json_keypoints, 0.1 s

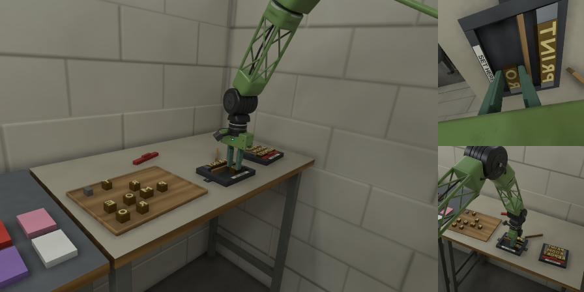R 918 -195 27, 0 0 -100, 100 -1 0, 29. Base. Camera 370 531 395, 62 -72 -30, -74 -67 8
{"arm": {"points": [918.0, -194.6, 147.1, 893.5, -195.0, 27.1, 942.1, -195.3, 27.1]}, "base": [0.0, 0.0, 0.000]}

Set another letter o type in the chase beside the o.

{"arm": {"points": [919.1, -180.7, 170.4, 894.6, -181.2, 50.4, 943.2, -181.4, 50.4]}, "base": [0.1, 0.1, 0.000]}
